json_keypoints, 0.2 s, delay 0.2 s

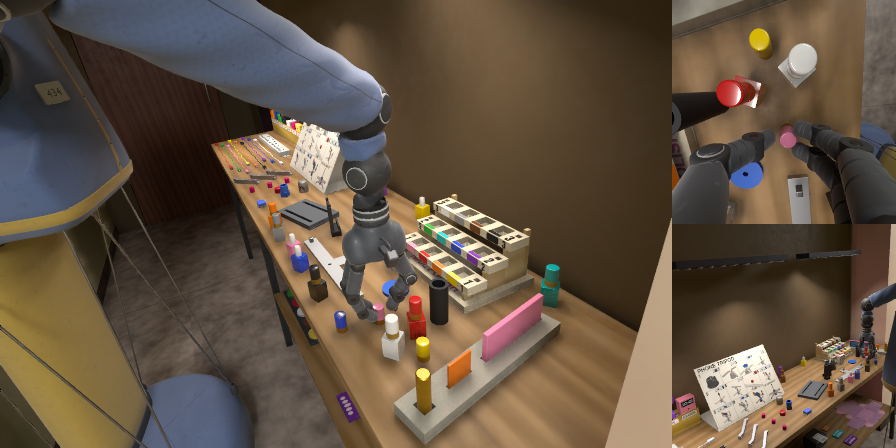R 729 -366 859, 0 0 -100, -99 -12 0, 21, tips 0 -23 176, 15 21 179, -15 21 179. Base. Camera 639 -932 1323, 5 89 -45, 98 -12 -13
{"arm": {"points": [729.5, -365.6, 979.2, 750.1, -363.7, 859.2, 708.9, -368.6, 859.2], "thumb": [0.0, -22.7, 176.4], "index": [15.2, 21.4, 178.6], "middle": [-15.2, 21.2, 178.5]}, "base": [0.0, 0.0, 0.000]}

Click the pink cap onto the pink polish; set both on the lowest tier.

{"arm": {"points": [728.7, -365.4, 973.7, 738.8, -364.8, 853.7, 719.0, -367.1, 853.7], "thumb": [0.0, 5.5, 165.0], "index": [15.2, -2.4, 170.0], "middle": [-15.2, -2.3, 169.9]}, "base": [0.1, 0.0, 0.000]}
